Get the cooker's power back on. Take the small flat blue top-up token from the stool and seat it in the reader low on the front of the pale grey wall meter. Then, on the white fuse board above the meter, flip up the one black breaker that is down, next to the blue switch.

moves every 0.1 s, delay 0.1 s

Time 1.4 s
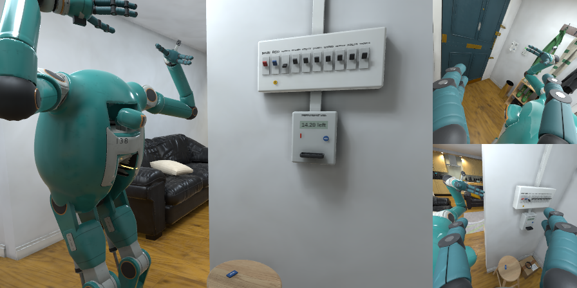C506 R430431467572508569569484430126t500425646i512574647m488574647e399491391 L457435555521506402410463478126t500575645i512426647m488426647e463498641

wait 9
L500500500500500501500t500499500i500501500m500501500
L500501499499500506500t500491500i500509500m500509500
L500502498498501512500t500488500i500512500m500512500
L499504497498501520500t500489500i500511500m500511500
L499506496497501529500t500491500i500511500m500511500
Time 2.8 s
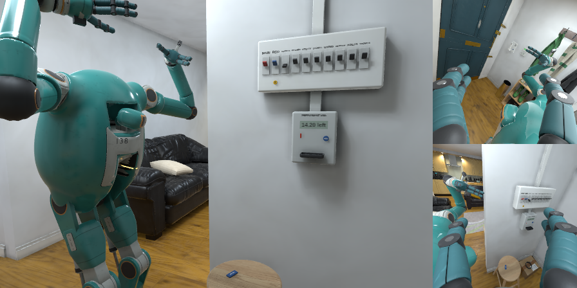C506 R430431467572508569569484430126t500425646i512574647m488574647e399491391 L457436555520507402413455479117t500568646i512434647m488434647e462498642

L499508495497502536500t500493500i500511500m500511500
L500510495497502542500t500494500i500511500m500511500
L500512495498501544500t500494500i500511500m500511500
L499513495499501544500t500494499i500511497m500511497
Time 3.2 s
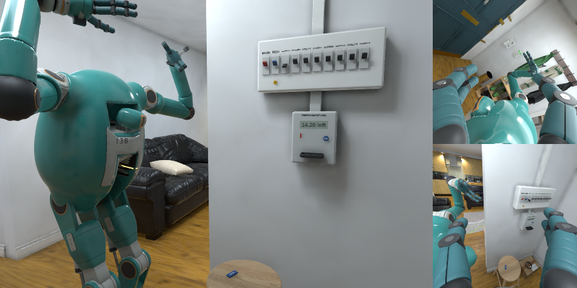C506 R430431467572508569569484430126t500425646i512574647m488574647e399491391 L457439553512511401448416484094t500558646i512447647m488447647e458499644

L499514496500501545500t500493499i500511493m500511493e483500509
L500515496501501545500t500492500i500505497m500505497e482499509
L500516496502500544500t500491498i500504495m500504495
L500518496503500544500t500491495
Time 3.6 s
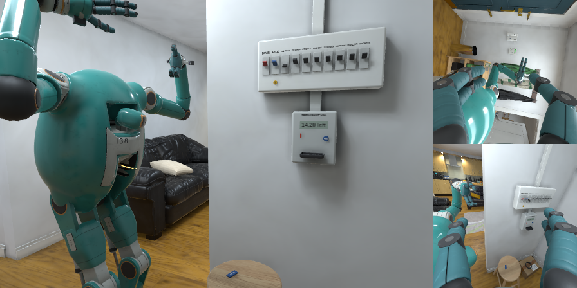C506 R430431467572508569569484430126t500425646i512574647m488574647e399491391 L456445551501516401512402484073t500550645i512460642m488460642e451499648

L500520497504500544500t500496498i500503499m500503499
L501521497505500543500t500489501i500509497m500509497
L501522497505500543500t500497496i500500499m500500499
L501524497506500543500t500491498i500505499m500505499
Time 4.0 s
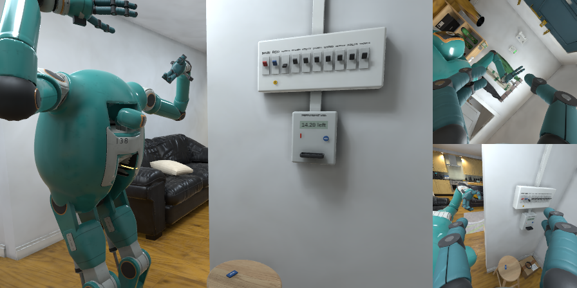C506 R430431467572508569569484430126t500425646i512574647m488574647e399491391 L456454549489518402569431479061t500541643i512463640m488463640e444500651

L502526498506499543500t500486494i500508498m500508498
L502528498506499543500t500502498i500498500m500498500
L502530497505499542500t500507498i500494501m500494501e478498507
L503532497504499541500i500492501m500492501
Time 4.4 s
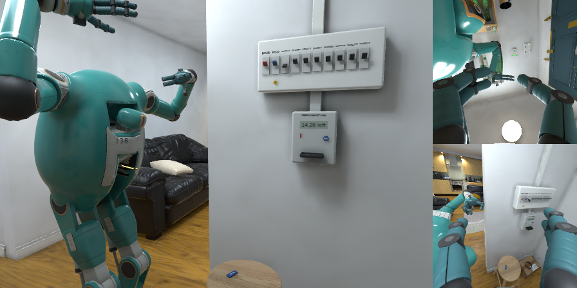C506 R430431467572508569569484430126t500425646i512574647m488574647e399491391 L457465548478515404597490476042t500529639i512470638m488470638e436501654

L504535497503498541500
L505536496501497541500
L506538495499496541500
L507538494497495540500
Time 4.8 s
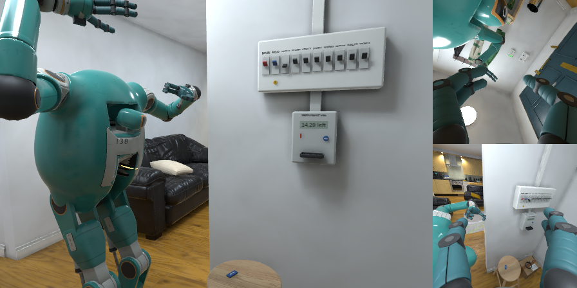C506 R430430467572508569569483430126t500425646i512574647m488574647e399490391 L459480546474503403584550479060t500539638i512462639m488462639e426501656

L508539493495492538500
L510539492495490537500
L511539490496489537500
L513539488497488537500
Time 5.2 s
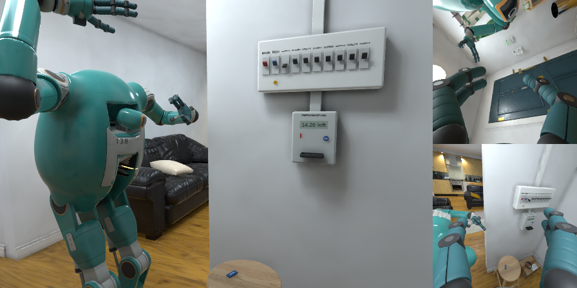C506 R430431467572508569569484430126t500425646i512574647m488574647e399490391 L463499543492482402538591480061t500540638i512462639m488462639e417509655

L514540487500487537500
L515541487502488536500
L515542488504489535500
L516543488505489534500
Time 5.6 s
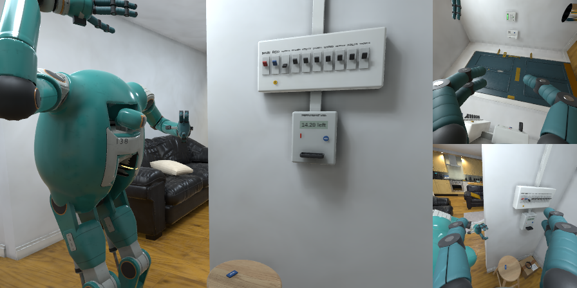C506 R430431467572508569569484430126t500425646i512574647m488574647e399490391 L469515538517483403493598481061t500540638i512462639m488462639e414514653

L517544487506488532500
L518545487507488531500
L518545487507488531500
L518546486507487530500
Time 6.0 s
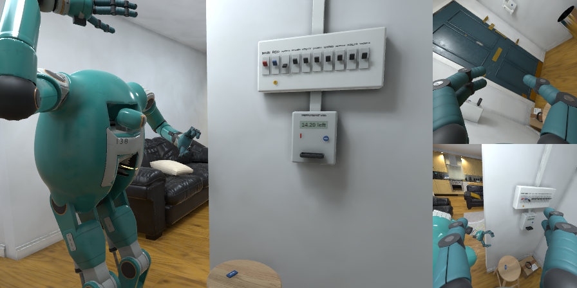C506 R430431467572508569569484430126t500425646i512574647m488574647e399490391 L478538531539507408445582483061t500540638i512462639m488462639e421521649

L519548486508485528500
L519548486508485527500e517531475
L519548485508484526500e517533470
L520550484508484525500
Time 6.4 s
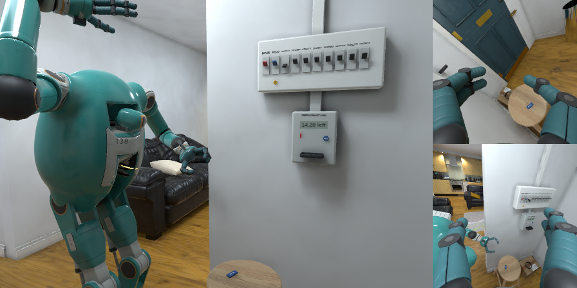C506 R430431467572508569569484430126t500425646i512574647m488574647e399490391 L485557526548531418423559477061t500540638i512462639m488462639e426531642

L520551483507483523500
L521551483507482522500
L521551482506482520500
L521550482505483518500e508527450
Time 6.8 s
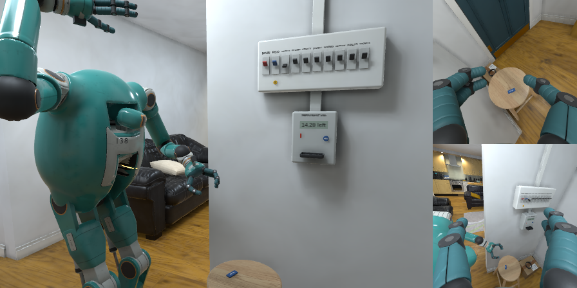C506 R430431467572508569569484430126t500425646i512574647m488574647e399491391 L494580519551557436414532460061t500540638i512462639m488462639e430547624

L519546484505484516500e509521454
L517540486504486513500e507516458
L513532488503489510500e504511466
L510523491502492506500e504506475
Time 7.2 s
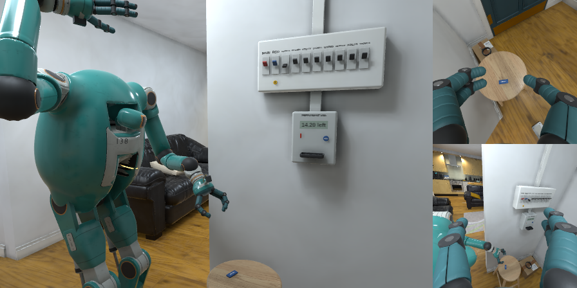C506 R430431467572508569569484430126t500425646i512574647m488574647e399490391 L502602511548574453421514440061t500540638i512462639m488462639e434558600

L505513496501495503500
hold
hold
hold
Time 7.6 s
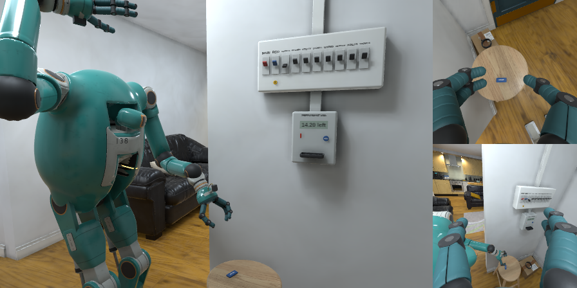C506 R430431467572508569569484430126t500425646i512574647m488574647e399491391 L504607510548576457424511436061t500540638i512462639m488462639e434559597

hold
R501501500 L500501500
R503505499500500501500e491504494 L498507501501500501500e493507495
R505513498e482509488 L497515502e485517490
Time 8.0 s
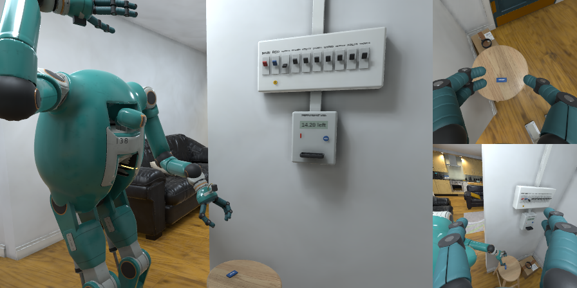C506 R430431467572508569570484430126t500425646i512574647m488574647e397491390 L504607510548576457424512436061t500540638i512462639m488462639e433560596

R504520497501500501500e480514484 L496523502501500502500e481526488
R501523499e482516485 L498524501e482530487
R500526501500500500500e485519488 L500526500e483530486
R498524501e489518491 L502523500e487527488
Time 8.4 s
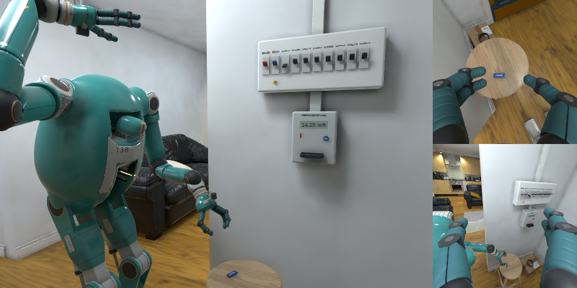C506 R432439466572509569570486429126t500425646i512574647m488574647e391497385 L502617511545579458424510436061t500540638i512462639m488462639e427568592

R498520501e492516493 L502519499e490525490
R498518501e493515494 L502517499e492524491
R498518501500499499500e494515495 L502517500500500499500e492523492
R498518501e495516496 L501518500e492523492
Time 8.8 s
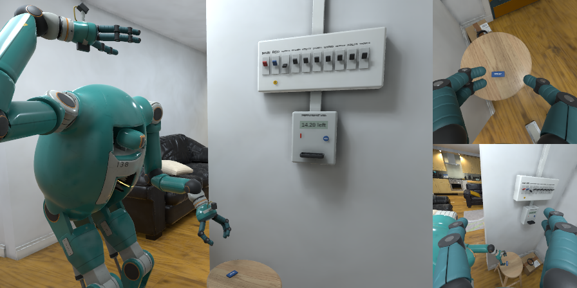C506 R432449466572509569569486429126t500425646i512574647m488574647e387504382 L503626510546578458424510436061t500540638i512462639m488462639e422580587

R498517501e495515497 L502517500e493523492
R499518500e495516497 L502517499500499499500e493522491
R499518501500500499500e495516498 L502517500e492521491
R498518501e495516498 L501517499499500499500e492521490
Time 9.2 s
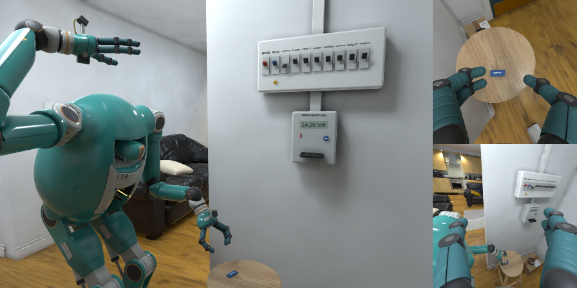C506 R431458467572508569570485430126t500425646i512574647m488574647e384513380 L503635510547578458424511436061t500540638i512462639m488462639e418592583

R498518501e494516498 L502517499e492521489
R498515501e493513498 L502514499500500499500e492520487
R499509500499500499500e492508499 L502507500e492516487
R499503500e494503500 L501502500e493507489
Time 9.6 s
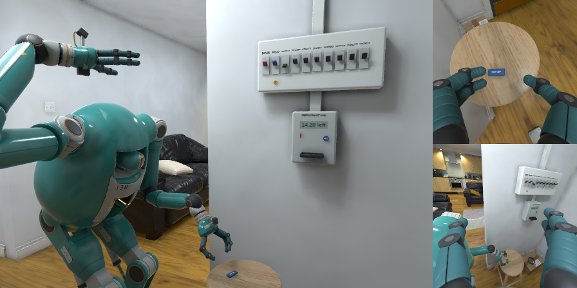C506 R430465467572508569569485430126t500425646i512574647m488574647e381518380 L504641510548577457424511436061t500540638i512462639m488462639e416599579

hold
hold
R501502500
hold
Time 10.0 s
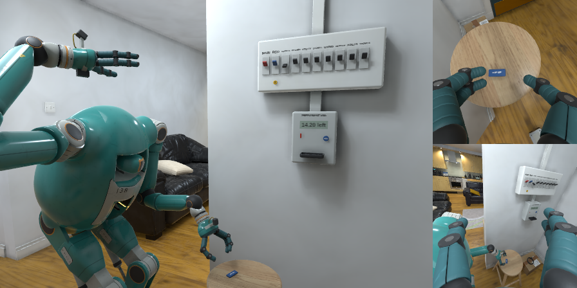C506 R430465467572508569569483430126t500425646i512574647m488574647e380518379 L505641510548577457424512436061t500540638i512462639m488462639e414600576

L502502499
L508506499502502502500
L514510498505504504500
L517514497509507507500
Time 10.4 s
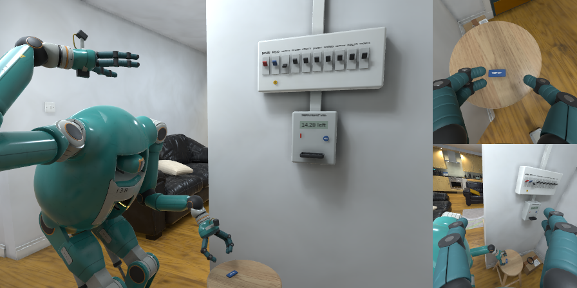C506 R430465467572508569569483430126t500425646i512574647m488574647e380518379 L506643509546578458423512437061t500540638i512462639m488462639e416601576

L518516497511509509500
L516516497511509510500
L512515498510509510500
L509513499509508508500
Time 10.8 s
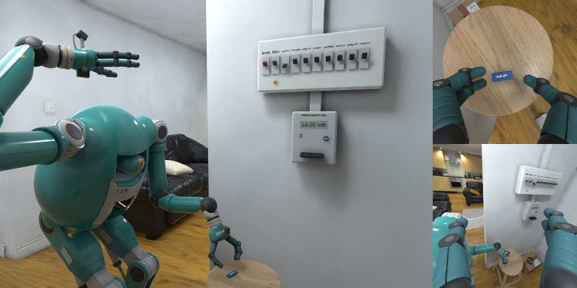C506 R430466467572508569569483430126t500425646i512574647m488574647e380518379 L513649508532588465415510448061t500540638i512462639m488462639e434602573

L506512499506506506500
L503511499503504504500
L501509500502502502500
hold
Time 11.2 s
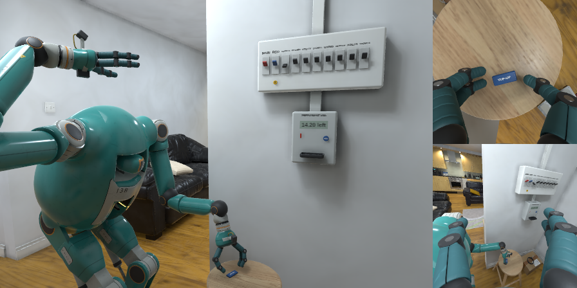C506 R430466467572508569569483430126t500425646i512574647m488574647e380518379 L515655508520594471410506457061t500540638i512462639m488462639e444600570

hold
L500501500
L500502500
L500504500
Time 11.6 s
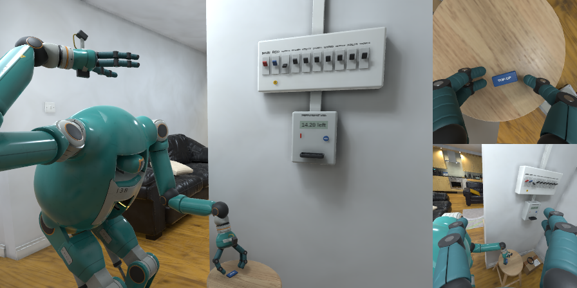C506 R430466467572508569569483430126t500425646i512574647m488574647e380518379 L516656508520594472409506458061t500540638i512462639m488462639e444600570

L500505501
L500505501
L500506501
L499506500
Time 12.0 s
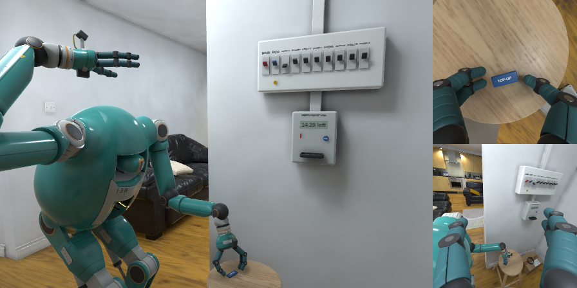C506 R430466467572508569569483430126t500425646i512574647m488574647e380518379 L516658508520594472409506458061t500540638i512462639m488462639e444600570

L499506500
L500506500
L500500500
hold
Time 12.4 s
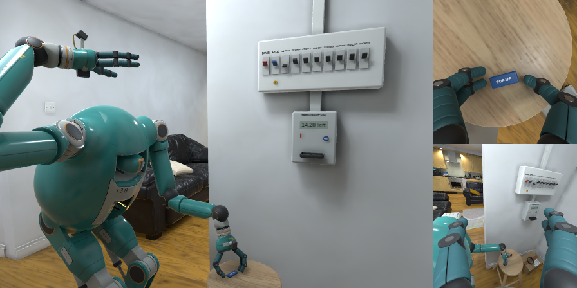C506 R430466467572508569569483430126t500425646i512574647m488574647e380518379 L515660508519594472409506458060t500539637i512462639m488462639e444600570

hold
L500500500
hold
hold
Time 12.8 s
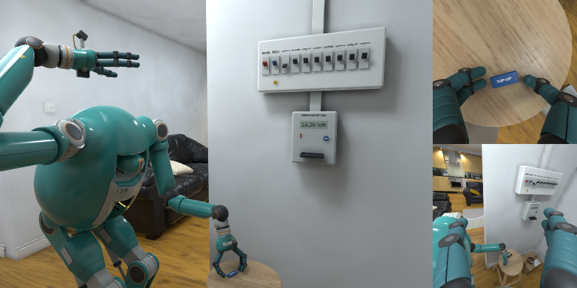C506 R430466467572508569569483430126t500425646i512574647m488574647e380518379 L515659508519594472409506458061t500540638i512462639m488462639e444600570

L500501500t500499499i500502498m500502498
L501502500t500491494i500510492m500510492
L501503499t500487492i500512492m500512492
L501503499i500510494m500510494
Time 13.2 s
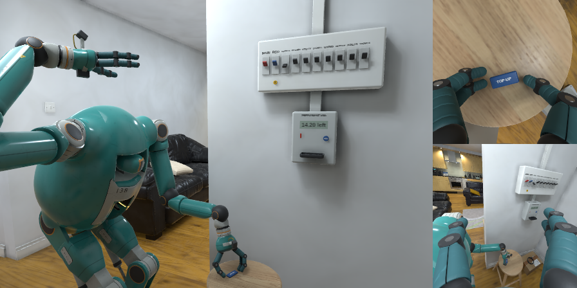C506 R430466467572508569569483430126t500425646i512574647m488574647e380518379 L515660508519594472409506458056t500538637i512465637m488465637e444600570

L500502499i500501498m500501498
L500502500t500500501i500501499m500502499
L500503499t500506506i500502499m500504499
L501503499t500505506i500504499m500506499
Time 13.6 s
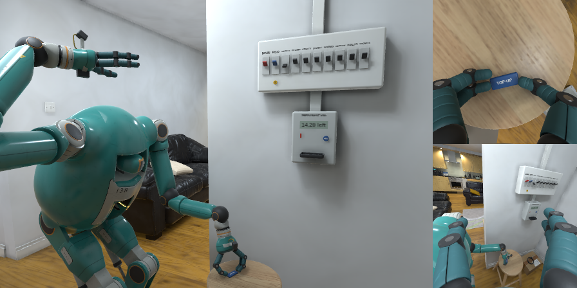C506 R430466467572508569569483430126t500425646i512574647m488574647e380518379 L516660508520594472409506458041t500530631i512473631m488471631e444600569

Lt500503503m500504499
Lt500499498i500504499m500505499
Lt500498497m500504500
L499503500t500497497
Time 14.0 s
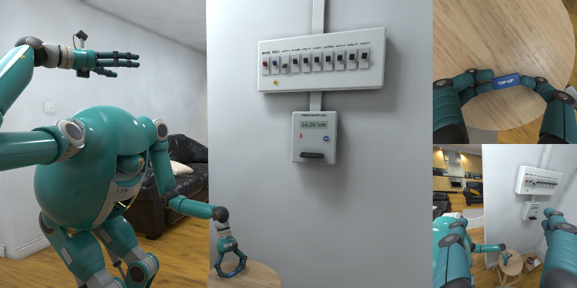C506 R430466467572508569569483430126t500425646i512574647m488574647e380518379 L516661508520594472409506458041t500533635i512476630m488473630e445600569

hold
Li500501500
hold
hold
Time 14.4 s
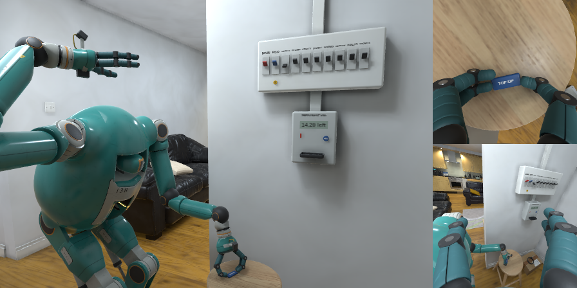C506 R430466467572508569569483430126t500425646i512574647m488574647e380518379 L516661508520594472409507458040t500533632i512478629m488473630e445600569

L499500500499500500500
L499496500499499499500
L500490500499496498500t500497498i500501500
L501483500498494497500m500503500
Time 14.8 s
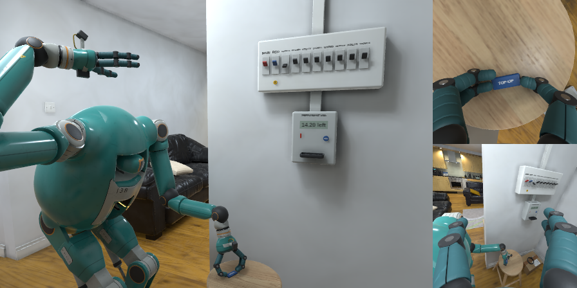C506 R430466467572508569569483430126t500425646i512574647m488574647e380518379 L516660508521594472410507457039t500532632i512479629m488474631e444600570

L504477499498491496500t500499499i500499500m500502499
L508473499498489494500t500495499i500496501m500499500
L509476499498489494500t500496499
L505487499
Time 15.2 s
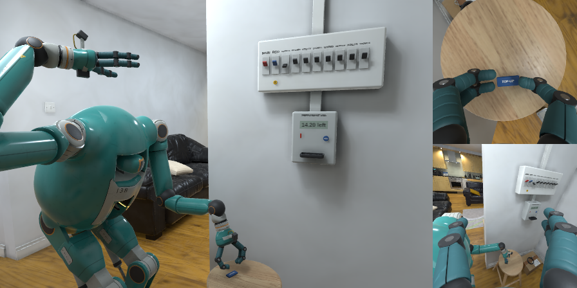C506 R430466467572508569569483430126t500425646i512574647m488574647e380518379 L518650508531591472417512446034t500529630i512478629m488477630e440601568

hold
L500501500500500500500
hold
L500500500t500501500i500498500m500498500
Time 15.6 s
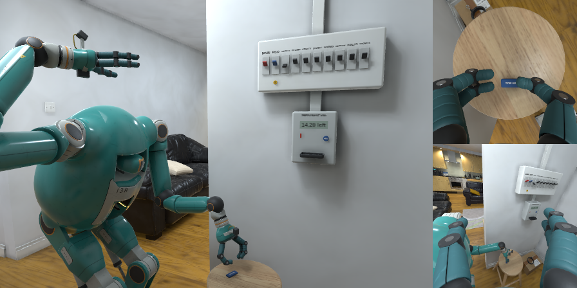C506 R430466467572508569569483430126t500425646i512574647m488574647e380518379 L519647507534590473420513442033t500526630i512476630m488476631e439601567

L498502500501501501500t500508502i500490504m500490503
L494506501501503503500t500512507i500486509m500486508
L492509502502506505500t500511507m500489507
L493511502502507506500m500493505
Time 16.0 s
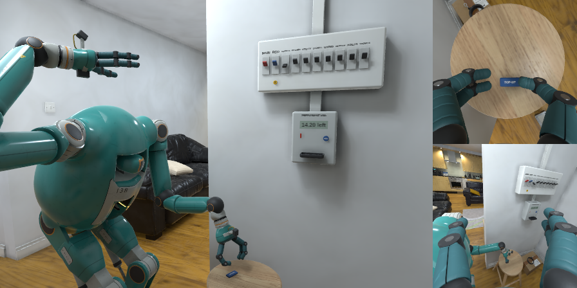C506 R430466467572508569569483430126t500425646i512574647m488574647e380518379 L518648508532591473418512443047t500532632i512468634m488468634e439601567

L495511501502506505500t500502502
L497510501501504504500
L499506500500503503500
hold
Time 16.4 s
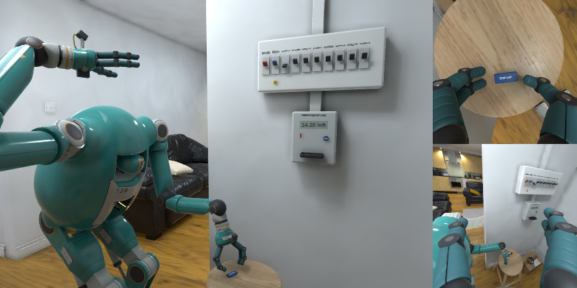C506 R430466467572508569569483430126t500425646i512574647m488574647e380518379 L515653508523594473413507451060t500538637i512461639m488461639e442601568

Lt500501500
Lt500501501
L500501500
L500502500
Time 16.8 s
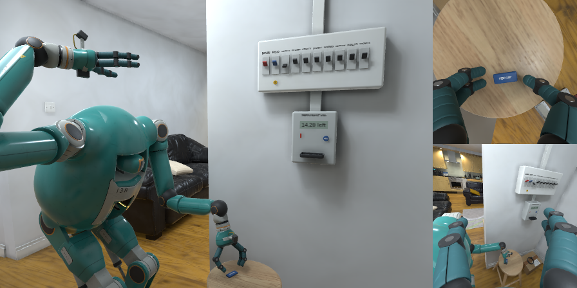C506 R430466467572508569569483430126t500425646i512574647m488574647e380518379 L515654508521594473412506452060t500539638i512461639m488461639e442601568

L500504500
L499505499501499500500
L499505499
L500504500
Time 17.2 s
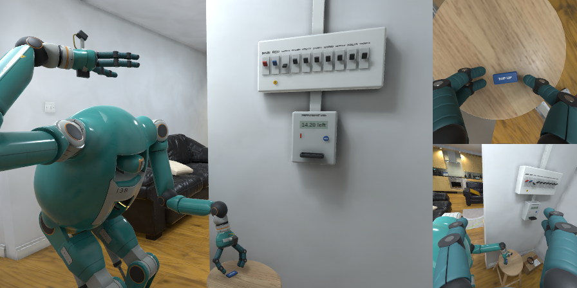C506 R430466467572508569569483430126t500425646i512574647m488574647e380518379 L515655508521594474413506451061t500539638i512461639m488461639e442601568

L500505500
L500506500
L500506500
L500505500
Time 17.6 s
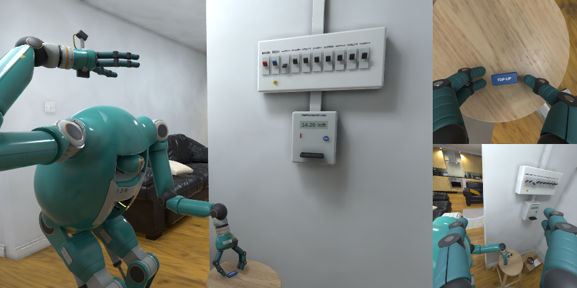C506 R430466467572508569569483430126t500425646i512574647m488574647e380518379 L515657508521594474413506451061t500539638i512461639m488461639e442601568

L500505500
L500506500
L500506500
L500500500
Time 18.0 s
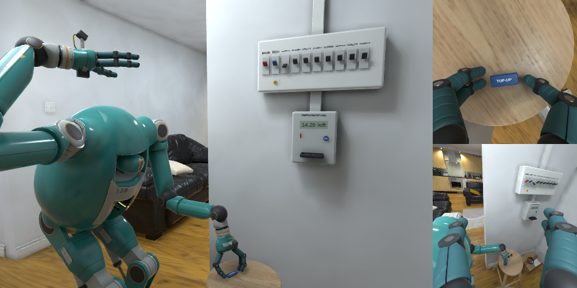C506 R430466467572508569569483430126t500425646i512574647m488574647e380518379 L515659508521594474413506451060t500539638i512461639m488461639e442601567

hold
Lt500501500
L500500500
hold
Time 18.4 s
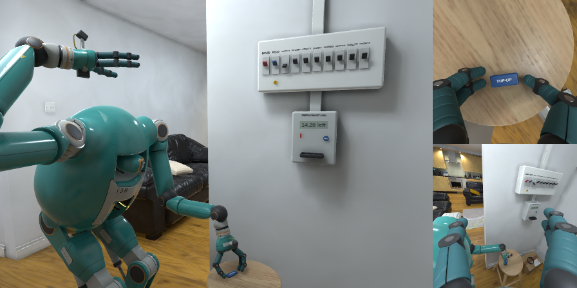C506 R430466467572508569569483430126t500425646i512574647m488574647e380518379 L515659508521594474413506451061t500539638i512461639m488461639e442601567

hold
L500501500t500497497i500506492m500506492
L500502500t500488492i500512492m500513492
L501502499i500512493m500512493
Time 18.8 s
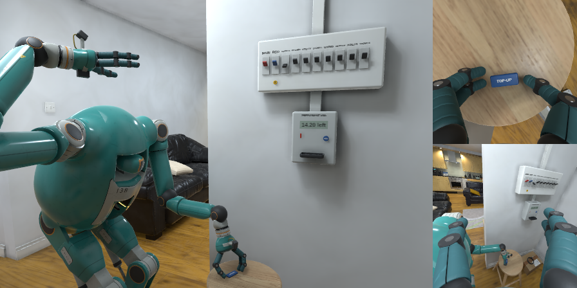C506 R430466467572508569569483430126t500425646i512574647m488574647e380518379 L515660508521594474413506451056t500538637i512465636m488465635e442601567

L501502499i500505497m500504497
L500502499i500503499m500504499
L500502500t500502502m500502499
L500503500t500506506i500503499m500504499
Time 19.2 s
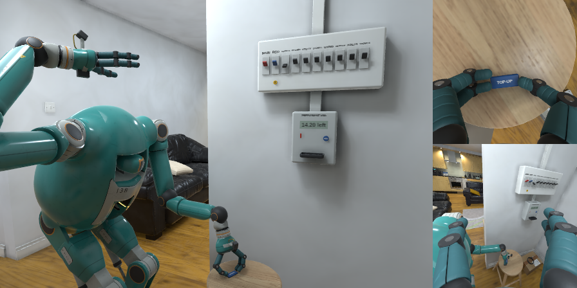C506 R430466467572508569569483430126t500425646i512574647m488574647e380518379 L516660508522594474413506451039t500529630i512473631m488472631e442600567

Lt500504506m500505499
L500503499t500501503i500504499m500505500
Lt500498498
L500503500i500503500
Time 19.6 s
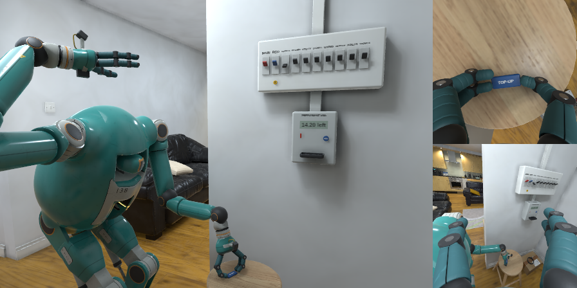C506 R430466467572508569569483430126t500425646i512574647m488574647e380518379 L516661508522594474413506451041t500533635i512476630m488473630e443600567

Lt500497497
hold
Lt500497498i500501500
hold
